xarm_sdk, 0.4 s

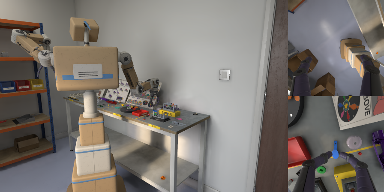R 241 -605 64, 1 0 -100, 20 -98 0, 19, tips 0 -18 146, 0 18 147. L 336 350 380, 0 0 -100, 0 -100 0, 126, tips 0 75 146, 0 -74 147. Base. Camera -1455 -25 501, 95 -26 -19, -27 -96 -1
right.set_servo_cartesian([240.5, -605.2, 63.6, -180.0, -0.3, 11.7])
right.set_gripper_position(127)
right.move_thumb(0.0, -17.9, 145.9)
right.move_index(0.0, 17.5, 146.5)
left.set_servo_cartesian([335.8, 349.8, 379.7, -179.9, 0.1, 0.0])
left.set_gripper_position(850)
left.move_thumb(0.0, 74.6, 146.0)
left.move_index(0.0, -74.0, 146.6)
base.move(0.0, 0.0, 0.0)

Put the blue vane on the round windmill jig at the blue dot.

right.set_servo_cartesian([240.5, -605.0, 57.2, -180.1, 0.0, 11.7])
right.set_gripper_position(126)
right.move_thumb(0.0, -17.3, 145.8)
right.move_index(0.0, 17.2, 146.4)
left.set_servo_cartesian([335.2, 350.2, 379.7, -180.0, 0.1, 0.0])
base.move(0.0, -0.1, 0.0)
